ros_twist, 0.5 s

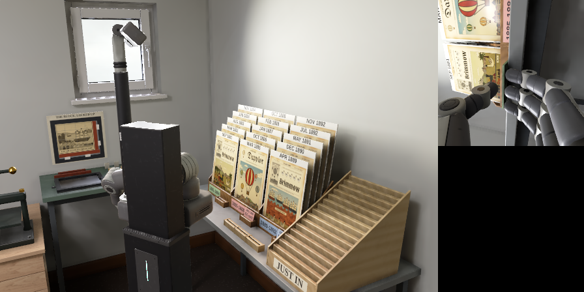R 486 275 -14, 84 -52 17, 15 -9 -98, 11, tips 0 -35 176, 30 0 170, 0 0 171, -30 0 170. Base. Camera -1078 -909 820, 82 52 -23, 53 -85 -3

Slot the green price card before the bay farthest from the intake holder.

twist: {linear: {x: 0.030, y: -0.017, z: 0.001}, angular: {x: 0.00, y: 0.00, z: 0.00}}
gripper: {position: 0.011}
thumb: {thumb_x: 0.000, thumb_y: 0.000, thumb_z: 0.000}
index: {index_x: 0.000, index_y: 0.000, index_z: 0.000}
middle: {middle_x: 0.000, middle_y: 0.000, middle_z: 0.000}
ring: {ring_x: 0.000, ring_y: 0.000, ring_z: 0.000}
cmd_vel: {linear: {x: 0.000, y: 0.000}, angular: {z: 0.000}}
